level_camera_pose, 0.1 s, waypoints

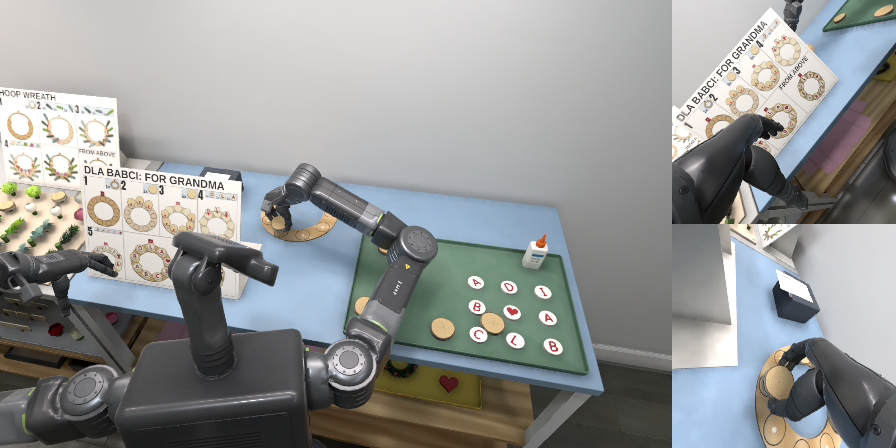R -165 832 838, 0 100 0, -69 0 72, 50, tips 15 14 124, 24 79 125, 6 79 125, -10 42 56, -22 42 51. L -538 735 531, 3 100 3, -52 4 -86, 96, tips 15 12 123, 21 -106 124, 4 -106 125, -13 -107 122, -28 -104 102. Base. Camera 880, -1 71 70, 100 1 0
R459708460500600500431500572050t500500500i500500500m500500500r500500500l500500500 L365684383503600503448504414096t500500500i500500500m500500500r500500500l500500500 B500500500

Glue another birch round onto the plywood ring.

R458711459500600500431500572036t501511499i499494499m500494498r500499501 L365684383503600504448505414096 B501499500
